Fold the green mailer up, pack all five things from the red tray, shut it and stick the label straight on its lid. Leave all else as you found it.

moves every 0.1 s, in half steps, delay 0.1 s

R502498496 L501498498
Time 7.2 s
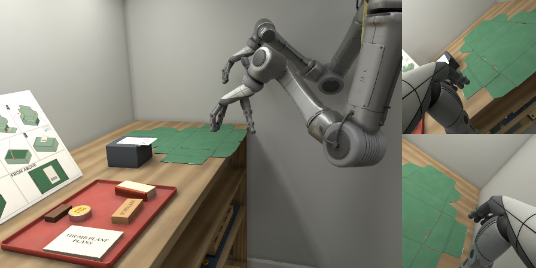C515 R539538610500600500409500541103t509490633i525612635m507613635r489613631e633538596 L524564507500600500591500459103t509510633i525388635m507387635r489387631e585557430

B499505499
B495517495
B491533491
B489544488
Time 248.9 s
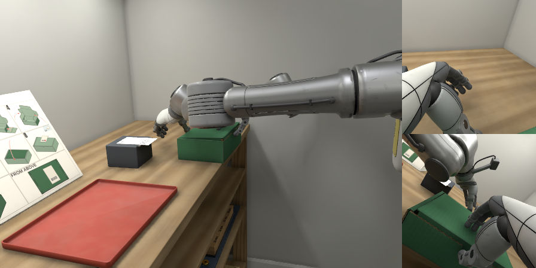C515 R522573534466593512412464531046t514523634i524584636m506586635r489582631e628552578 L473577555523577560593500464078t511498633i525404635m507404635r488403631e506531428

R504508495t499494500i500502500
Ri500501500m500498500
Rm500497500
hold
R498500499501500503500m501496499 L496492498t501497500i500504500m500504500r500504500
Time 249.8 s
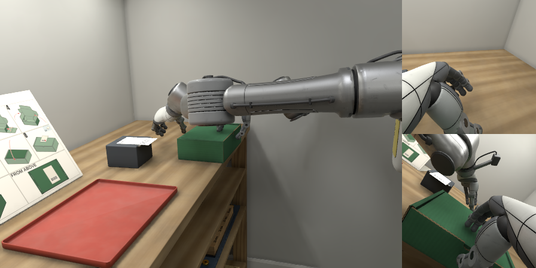C515 R522574534462592513414460531053t513516634i525586635m507584635r489587631e629555578 L471574556523577560593500464061t512489634i525411635m506411635r488410631e506529429

R492502503505500516500m500502501 L477456475495494515500t502490500i500510500m500511500r500510500
R489502504505500513500 L482462460488490525500t501492500i500505500m500505500r500505500
R485500504m500501500 L492474447484488532500t500498500i500503500m500504500r500505500
R479498506 L500480440484486537500t500498500
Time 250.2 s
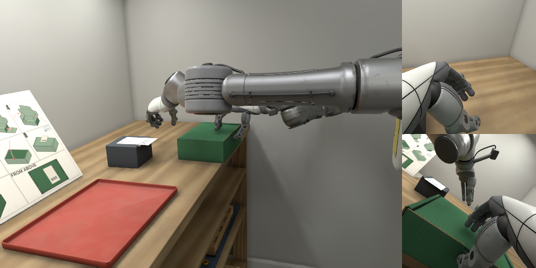C515 R520575535452586517419450529054t513515634i525586635m507586636r489587631e631560576 L465566551512581557594508468036t514476634i525424635m506424635r489422631e504522426

R479498506t500502500 L501482438484486537500i499502500m500501500
R492488503 L500482440484486537500t500492498i499506499m500502499e493482474
R513472504 L502482441484486537500t500499500i500501500m500500501
R526454511501494498500t500502500 L504482442482484536500i500499500m500499500
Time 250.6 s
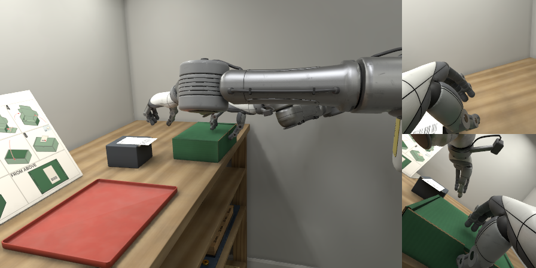C515 R516574537452586517419449529054t513515634i525586635m507586635r489587631e629559576 L463562538483586547592531476030t515473634i524427635m506425635r489424631e502519418

R529442523504482493500e538428541 L504484442482484536500m500499500
R513448542505466485500t500499500e548398548 L501486443481486538500
R491464558507450477500t500499500e549386542 L500488442481486538500
R477474565507444477500e529376528 L499492448484486532500
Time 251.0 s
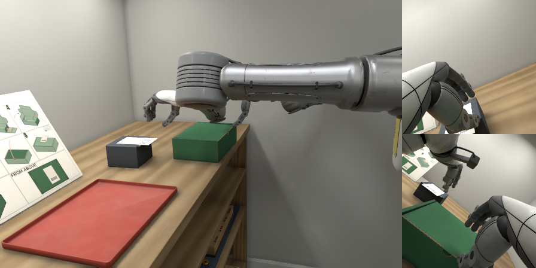C515 R521564542455588513413453517053t513516634i525586635m507586635r489587631e637545583 L462558524455583534583553481031t515473634i525426635m506425635r489424631e501516414

R476476562506446478500e513374515 L497500456487488527500
R477476560503448479500e490372502 L495508464489490523500e501506503
R477476556504454482500e471386490 L494514475492492516500e503508508
R478476554506460483500e454436484 L494522486496496509500
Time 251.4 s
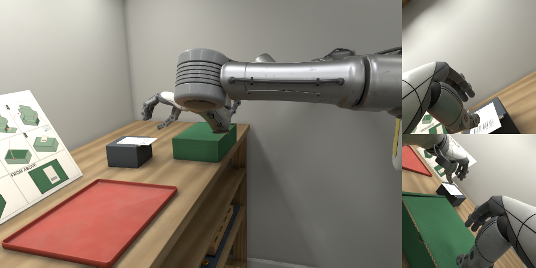C515 R516561555468595502407470478054t513516634i525586635m507586635r489587631e640519587 L461558514436573521571568482032t515473634i525426635m506425635r489424631e501516413

R476478553506458483500e440490482 L493524492497498505500
R474480554506450478500 L495524497
R472480557508444475500 L496522500
R473478551507444477500 L496512498
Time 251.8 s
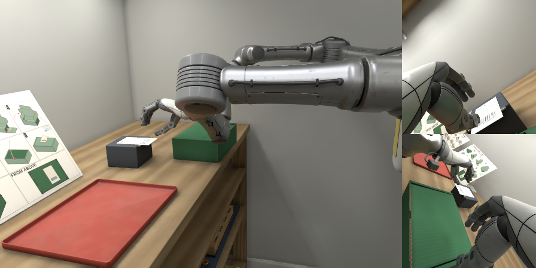C515 R511557567481598498417483447054t513516634i525586635m507586635r489587631e628512583 L459563513432571518568571482032t515473634i525426635m506425635r489424631e501519414

R477482542505452480500
R484486532506466483500 L502496496
R493492519506478487500
R501496507506488492500
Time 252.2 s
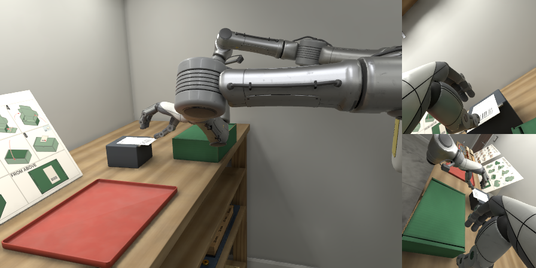C515 R506553577496600496439495421054t513516634i525586635m507586635r489587631e602511568 L458565513432571518568571482032t515473634i525426635m506425635r489424631e501520414

R504498500504496495500
R507500499
hold
hold
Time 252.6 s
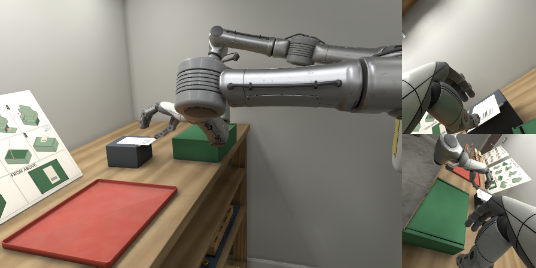C515 R506553579499600498443498418054t513516634i525586635m507586635r489587631e594509561 L458564513432571518568571482032t515473634i525426635m506425635r489424631e501520414

L501500498
L503514499
L502530501
L501538503
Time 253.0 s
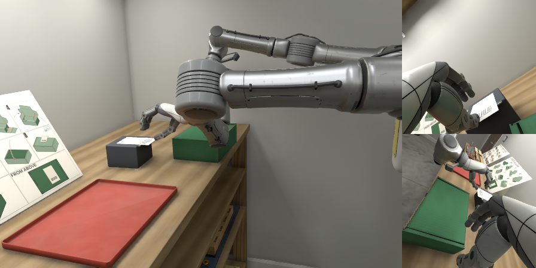C515 R506553579499600499443499418054t513516634i525586635m507586635r489587631e594508561 L458567513432571518568571482032t515473634i525426635m506425635r489424631e501521414

L498536504500498500500e505524518
L490518502e504508515
L485502504
L490496502
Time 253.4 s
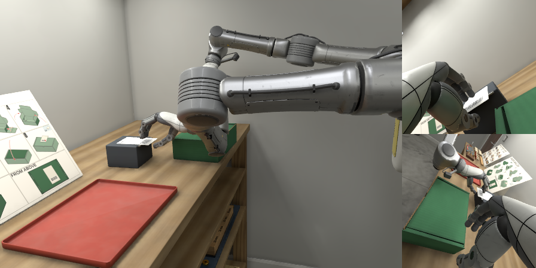C515 R506553579499600499443499418054t513516634i525586635m507586635r489587631e594508561 L456573514432571517569571482032t515473634i525426635m506425635r489424631e502525416

hold
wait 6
Lt500497500i500503500m500503500r500504500
Lt501496500i500504500m500504500r500505500
L503496499t501496500i500504500m500504500r500505500
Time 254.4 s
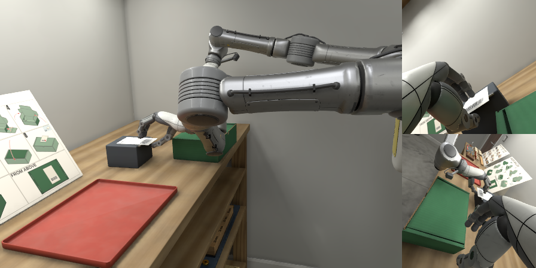C515 R506553579499600499443499418054t513516634i525586635m507586635r489587631e594508561 L455572514432571518569571482030t515473634i524426635m506426635r489425631e502525417

Lt501496500i500504500m500504500r500505500
Li500504500m500504500r500505500
Lt500497500i500504500m500504500r500505500
Lt500497500i500504500m500505500r500505500
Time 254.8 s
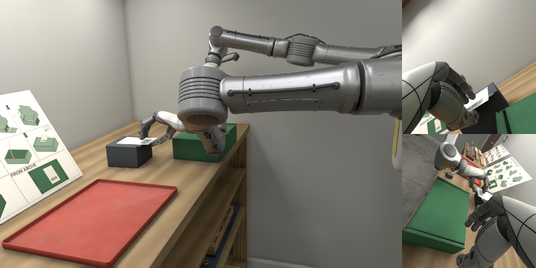C515 R506553579499600499443499418054t513516634i525586635m507586635r489587631e594508561 L456572514432571518569571482020t516468634i525432635m506431635r489432631e502524417

Lt500497500i500504500m500505500r500505500
Lt501497500i500505500m500505500r500505500
Lt501497500i500505500m500505500r500505500
Lt501497500i500505500m500505500r500505500
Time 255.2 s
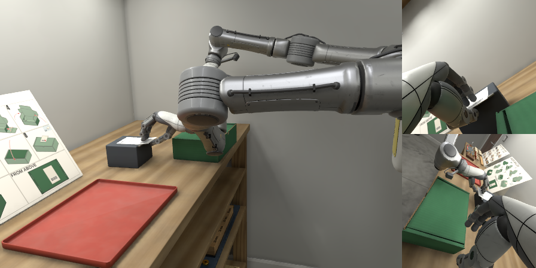C515 R506553579499600499443499418054t513516634i525586635m507586635r489587631e594508561 L456572514432571518569571482011t516464634i525437635m506437635r489439631e502524417

Lt500497500i500505500m500505500r500504500
Lt501497501i500505500m500505500
Lt501496500i500500499m500500499
L501500498t500498499i500502499m500502499r500502500
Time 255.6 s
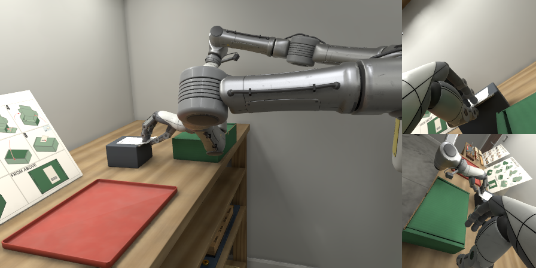C515 R506553579499600499443499418054t513516634i525586635m507586635r489587631e594508561 L456572514432571518568571482005t516463635i525442636m507441636r489444632e502524417

Lt501491497i499506498m500504498r500504500
Lt501492497r500502499
Lt501492498r500502499
Lt500493498
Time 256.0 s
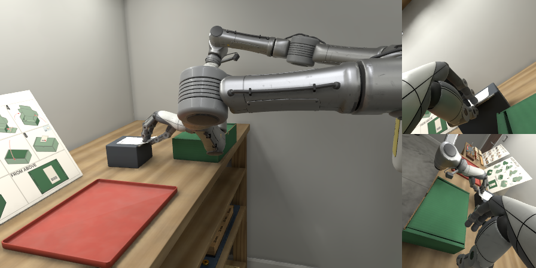C515 R506553579499600499443499418054t513516634i525586635m507586635r489587631e594508561 L456572514431571518568571482003t517461634i525443636m507442636r489445632e502524417

Lt500493498
Lt500492498
L501498498t500491498i499506498
L503492499t501490497m499504498
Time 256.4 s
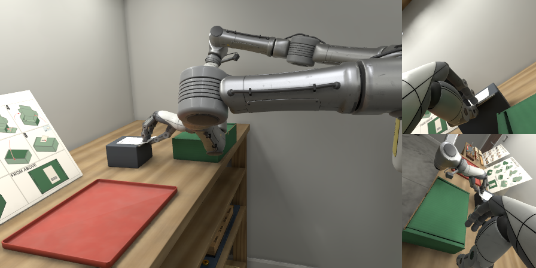C515 R506553579499600499443499418054t513516634i525586635m507586635r489587631e594508561 L456572514431571518568571482002t517461634i525443636m507442636r488445632e502524417

L504484497t501489497i498508497m499505498r500503499
L508478497t500489496i498509496m500505498r500504498
L516470495t500489496i498509496
L526464493t500488495i498509496m500505498r500502499
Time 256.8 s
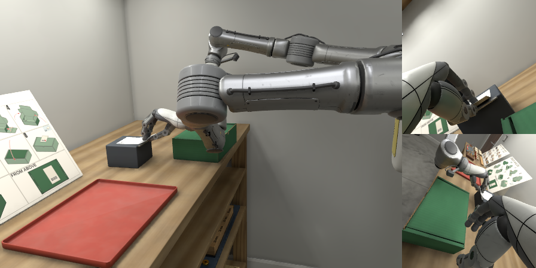C515 R505553579500600499443499418054t513516634i525586635m507586635r489587631e594508561 L456569514432571518568571482000t517458634i525445635m506444635r488447631e502523416

L529458492502500505500t500487495i498508497e496480498
L530450493503500513500t500486495e498478499
L533442492505500518500t500485495i498509497m499505498e501480503
L534438490505500522500t500484494i498510496e501484503
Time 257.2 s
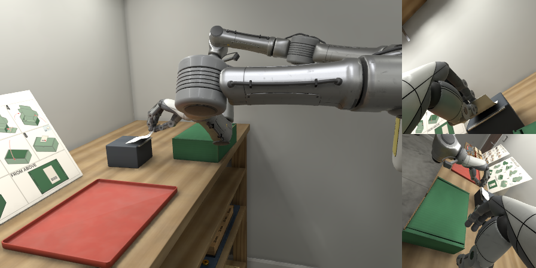C515 R506553579499600499443499418054t513516634i525586635m507586635r489587631e594508561 L461560513429568519565574483000t517457633i524446635m507445635r488449630e501518414

L531440491506500523500t500483493i498511495m500506497e502488505
L526454493506500519500t500481492i498512495e503492508
L516470495503498513500t500480492m500507497
Lt500479492
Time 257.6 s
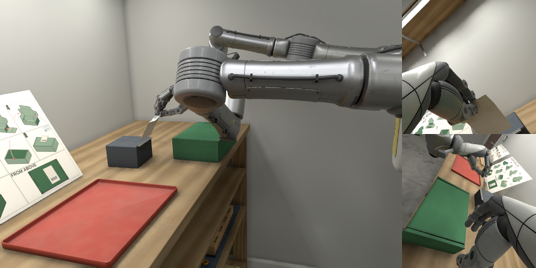C515 R506553579499600499443499418054t513516634i525586635m507586635r489587631e594509561 L467548511420555522553583486000t517457633i525446635m507445635r488449630e501515414

L503494499501500503500t501478490i496512494m499508496r500501500
Lt501477490i496513494
Lt501476489m498509495
R505500494t501503500i500496500m500497500r500497500 L512498508t501476489r500501500
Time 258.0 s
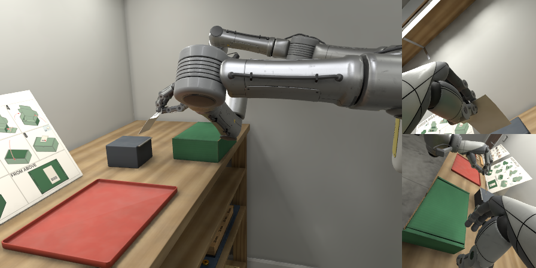C515 R506553579499600499443499418054t513516634i525586635m507586635r489587631e594509561 L468547511418553522551585487000t517457633i526447635m507444636r488450630e502514415

R506502492t501507500i500493500m500493500r500493500 L529498523502500501500t501476489
R504504491t502510500i500490500m500490500r500490500 L551498541t501476489i494513494e512516553
R504504491t502511500i500490500m500489500r500490500 L573500556504500500500t501476489r500501499e518516571
R505504489t502510500i500495500m500493500r500490500 L588498570506500501500t501476489e526522588
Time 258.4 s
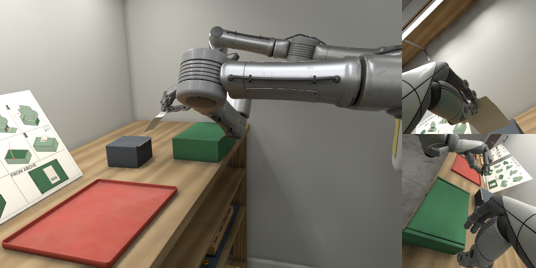C515 R505554578499600499443499418041t514522634i525579636m507579635r489580631e594509561 L473547516418552522551585487000t517457633i527447635m505444635r488450630e503516420

R505506489t500503500i500495500m500495500r500496500 L598498577506500501500t501476489e536526600
R504506491t500503500i500496500m500497500r500497500 L598500577506500501500t501476489i494514493e544524602
R502508487t500502499i500497499m500499499 L594500573508502502500t501476489e549520591
R500506487t501510497i499494498m500497499 L577506560506502501500t500477490i496516493e544522573
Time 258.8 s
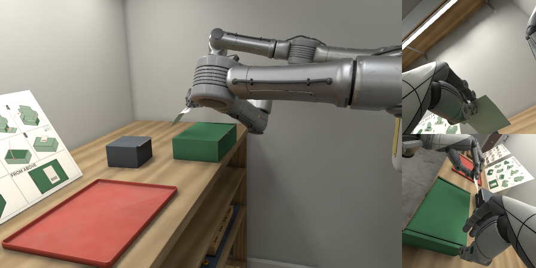C515 R505555577499600499443499418025t515530634i525571636m507571635r489572631e595510563 L493547532418551525551586491000t517456633i525446635m505445635r488451629e510520440

R500506487t500501500i500499500m500499500 L556518541t500477490i501518492e535528555
R501506485t500503500i500498500 L532528520502500501500t499478490m501507497e525528535
R501506485t500507498i500496499m500498499 L513532506t499477490i494514493m501509495
R502506487t499498500i500501500m500501500 L508534497t499477490i495515493
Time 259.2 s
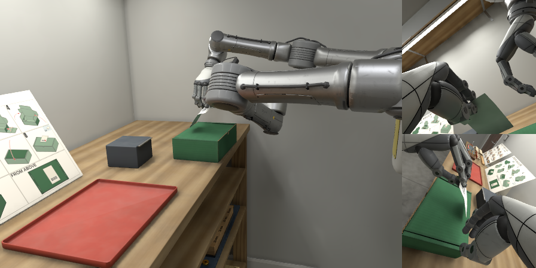C515 R505557575499600499443499418017t516535633i524567635m507569635r489570631e596511564 L506551542417550527550586494000t518456633i525446635m506444636r488451629e519526453

R502510487t499495502i500503501m500501501 L511536492501502498500t499477490
R501504489t499493502 L515530492t499477490i500517492m499507496
R501504489 L518528491t499477490i502518492m499506497e504556495
R503504490 L520530492t498477490e507578490
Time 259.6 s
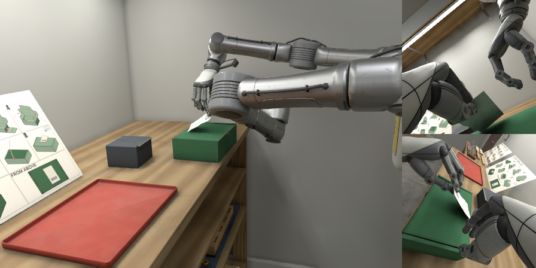C515 R504559573499600499443499418021t516532634i524569635m507570635r489570631e597513565 L509559541418550527551586494000t518456633i524445635m507445635r488451629e519534453

R500502491 L516532490t498477490i497515493m498509496e509572491
R502500492 L513530491t498477490e511558492
R503502490 L513530491t498477490m499510495e512550495
L510524494t498477490i493511495m500511494e510534498
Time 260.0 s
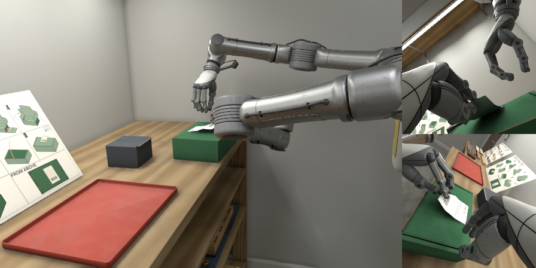C515 R504560573499600499443499418022t515532634i524569635m507570636r489570631e597513565 L512565540418551527551586494000t517457633i529448635m506443636r488451629e521545451

R503500495500502500500 L504512495t498477490
Lt498477490
L497502496t498477490i494513494
Lt498477490r501502499
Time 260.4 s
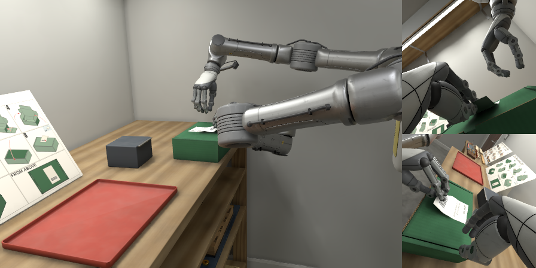C515 R504560572499600499442499418022t515532634i524569635m507570636r489570631e597514565 L513568540418550527550586494000t518456633i527447635m508443636r488450630e522549451

Lt498477490
Lt498477490
R504498495 Lt498477490
Lt498477490
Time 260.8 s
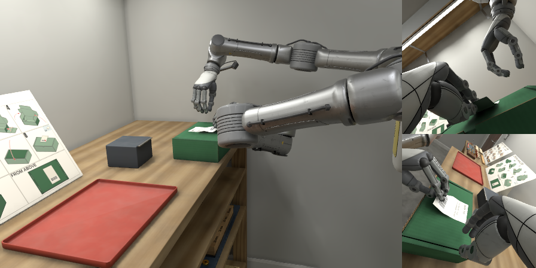C515 R504560572499600499442498418022t515532634i524569635m507570636r489570631e597514565 L513568540418550527550586494000t517456633i528447635m508443636r489449630e522549451

Lt498477490i493514493
Lt498477490
Lt498478490r500503498
R502498492 Lt498478490m498510495
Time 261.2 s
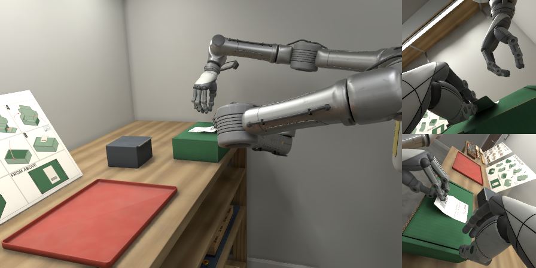C515 R504560572499600499442498418022t515532634i524569635m507570636r489570631e598514565 L513568540418550527550586494000t517456633i525446635m508444636r489450630e522549451

R494500475 Lt498478490
R487502458 Lt498477490r500502499
R484504446 Lt498477490
R482506442 Lt498477490
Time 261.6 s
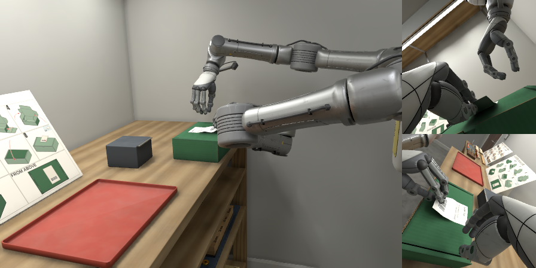C515 R503561568499600499442499418022t515531634i524569635m507570636r489570631e598514565 L513568540418550527550586494000t517457633i525446635m506444635r489450629e522549451

R481506439 Lt498477490
R479506438 Lt498477490
R481508439 Lt498477490
R482510442 Lt498477490
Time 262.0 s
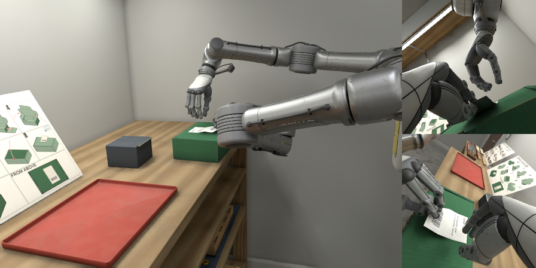C515 R498563556500600499442499418022t515531634i524569635m507570636r489570631e596516564 L513568540418550527550586494000t517457633i525446635m506444635r489450629e522549451

R486518455e481508484 Lt498477490
R493526470 Lt497477490
R498528486 Lt497477490
R501530494 Lt497478490
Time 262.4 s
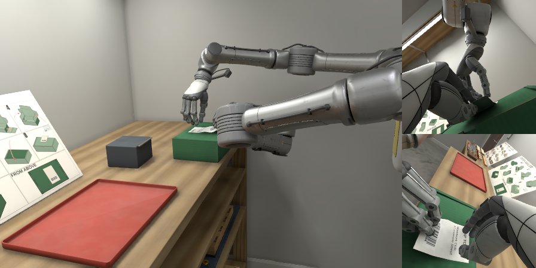C515 R495567547500600499442499418022t515532634i524569635m507570636r489570631e594518562 L513568540418550527551586494000t517457633i525446635m506444635r489450629e522549451

R501526498 Lt497478490
R502522496 Lt497478490r500503498
R502518496 Lt497477490i497514494
Lt497477490
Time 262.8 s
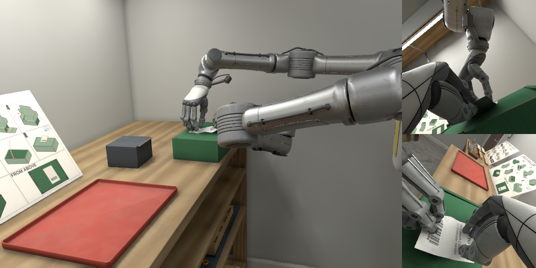C515 R495571546499600499442498418021t515531634i524569635m507570635r489570631e594520562 L513568539418550527550586494000t517457633i525447635m506445635r489450629e522549451

R501518498498498499500 L501500498500500500500t497477490r500502499
Lt497477490
Rt500501501 Lt497477490
Ri501501500 Lt497482493i493510495m500506497
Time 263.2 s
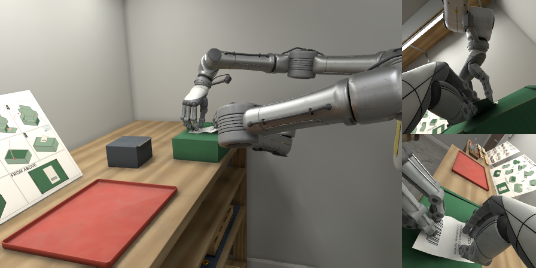C515 R495571546499600499443499418021t515531634i524569635m506569635r489570631e593521561 L513568539418550527550586494000t517457633i529448635m506445635r489450629e522549451

L500496500t499494498i497503499m500502499r500501500
L498492499t500501500i501500500m500499500r500499500
L499490497i502500500
Ri500499500 L501488498t500501500i501499500m500499500r500498500
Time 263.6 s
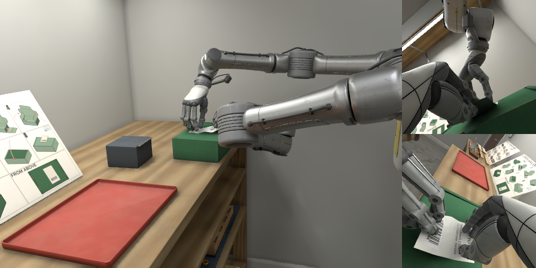C515 R495571546499600499443499418021t515532634i525570635m506570635r489570631e593520561 L513567540418550527550586494000t517458634i528447635m506444635r489450629e522549451

L501488498m500499500r500498500
L504488497t500502499i501497500m500497500r500497500e503510499
L517490493t499506499i501491500m500492500r500491501e509540491
L530492488t499508499i499485501m500491500r500490501e518560491
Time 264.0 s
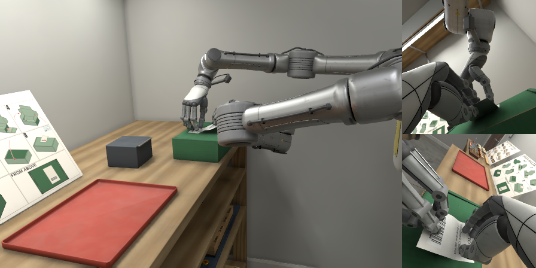C515 R495571546500600499443499418021t515532634i525569635m506570635r489570631e593520561 L513566540418550527551586494004t516464634i529445635m506442635r489447629e522552450

L541492484t499507499i498490500r500489502e522562491
R503518499t499497501 L542490483i496496500r500492502e526558493
R503518499499500502500t499495501i499501500 L544490484r500495501e527554495
Rt499493501m500501501 L537492487i498500500e526546497
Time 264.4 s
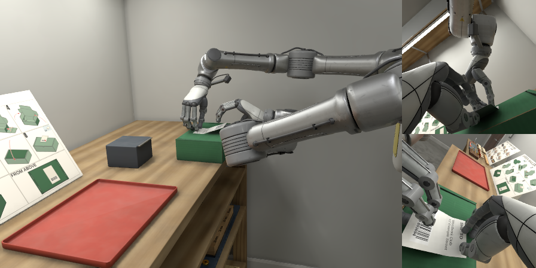C515 R495571546500600499443499418016t516537633i525569635m507569635r489570631e593520561 L519565537418550527551586494022t515472634i526433635m506434635r489434631e527564448

L524494492t500499500e516528499
Rt499493501 Lt500498500
Rt499492502
Lt500498500
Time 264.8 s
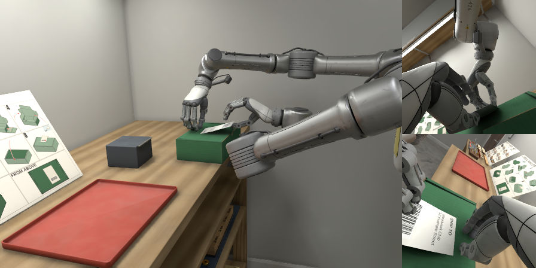C515 R495571546499600499443498418017t516535633i524569635m506568635r489570631e593521561 L524564535418550527551586494021t515471634i525433635m506434635r489433631e529567448

Rt498491502i501501500m500503501
Lt500498501
Rt498490502 L498502499
Rm500503502 L497502501
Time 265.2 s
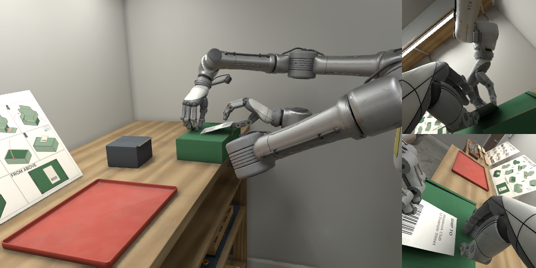C515 R495571546499600499443498418018t516535633i525570635m506568635r489570631e593521561 L524564535418550527550586494020t515469634i525433635m506434635r489433631e529567448

Rt498489503 L497502501
Rt498488503
Rm500504502
Rt498487502
Rt498486502 L498500499t500501500
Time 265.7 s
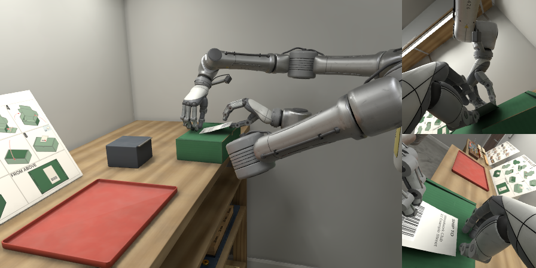C515 R494571545499600499443499418018t516535634i525570635m506569635r489570631e593521561 L523564536418550527550586494018t515468635i525433635m506434635r489433631e529567448

L493500501e503508495
Rt497485502m501505502 L488500501e505514494
L486502502e504516491
Rt497485502 L485502504t500500499e504514493
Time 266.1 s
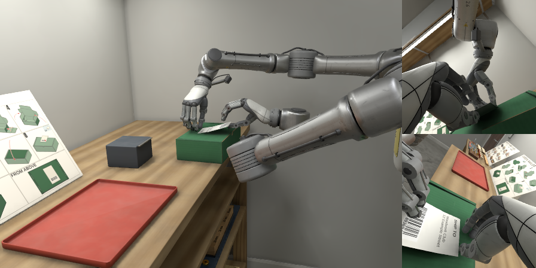C515 R494571545499600499442499418019t516534634i525570635m507569635r489570631e593521561 L522564536418550527551586494019t515469635i525433635m506434635r489433631e530569447

Rt497484501m500505501 L485502504e504514493
L485502504e504514493
Rt497484502 L487502503e505512494
Rt498489502i500501500m500503501 L493502501e504510495
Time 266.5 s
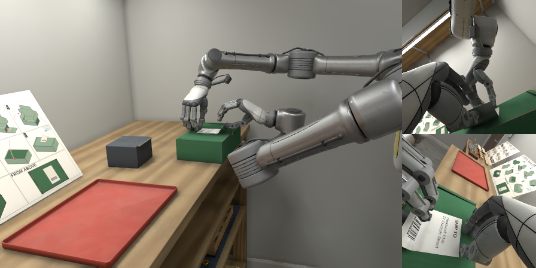C515 R494571545499600499443498418020t516533633i525570635m507569635r489570631e593521561 L518565537418550527551586494019t515469634i525433635m506434635r489433631e530572446

Rt499501500i499498500m500499500 L497500501e504506497
Rt500508498i499495499m500497499 Lt500501501
Rt501513497i499492498m500495499
Rt501512497i499493498
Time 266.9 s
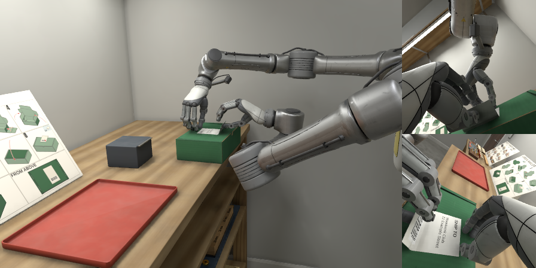C515 R494571546499600499443498418017t516535633i525569635m507568634r489570631e593521561 L518565537418550527551586494018t515468634i525433635m506434635r489433631e531573445

Rt500506499
Rt498488503i500502501m500505502
Ri500503502m500506503 Lt500501500i500503500m500502500r500502500
Rt498489503m500507503 L503500499i500505500m500505500r500505500
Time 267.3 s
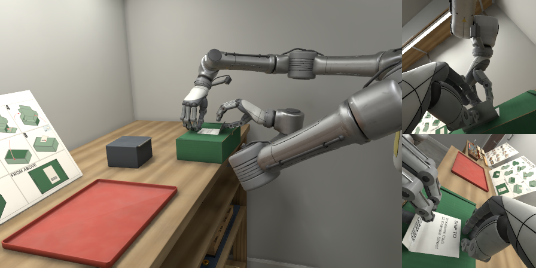C515 R494571545498600498443497418010t517541632i525568634m506566634r489570631e593521561 L518565537418550527550586494018t516468634i525433635m506434635r489433631e531573445

Rt498490503i500503502 L505500498i500505500
Rt498491502m500506502 L508500497i500506500m500505500r500505500
Rt498490502m500506502 L508500497i500506500m500505500r500505500
Rt498489502i501503501 L507500499i499506500m500505500r500505500
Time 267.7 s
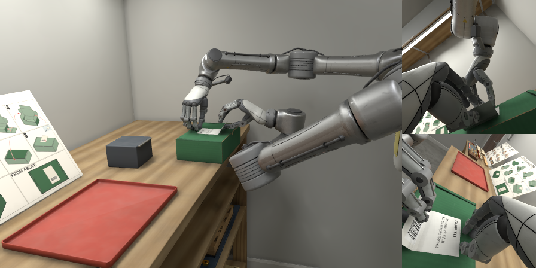C515 R494571546498600498443497418016t516536633i525569636m506569635r489570631e593521562 L519565537418550527550586494013t515469634i525440636m506440635r489439631e532573445

Rt498489502 Lt500499500i499502500m501500500r500505500
Rt498489502 L503500499t500494499i499502498m500500499r500505500
Rt498488502 Lt501488497i499504497m500501498
Rt498488502i501503500 Lt501483495i499507497m500504498
